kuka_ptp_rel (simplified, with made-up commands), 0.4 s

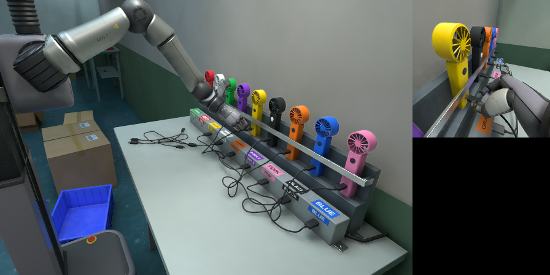R joints 121 0 -7 88 82 34 17, 626 -310 924, 69 -7 -72, -11 -99 -1, 1, tips 13 30 104, 13 50 105, 6 38 53, -8 36 47. Torso joints 775. Base. Camera 107 -941 1269, 45 78 -43, 87 -49 1

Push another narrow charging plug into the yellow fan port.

PTP_REL {A1 -0.25, A2 0.17, A3 0.23, A4 -0.84, A5 0.77, A6 0.15, A7 -1.12}
GRIP(0.0)
SET_thumb({thumb_x 0.2, thumb_y 3.6, thumb_z -2.0})
SET_index({index_x 0.5, index_y -2.5, index_z -1.5})
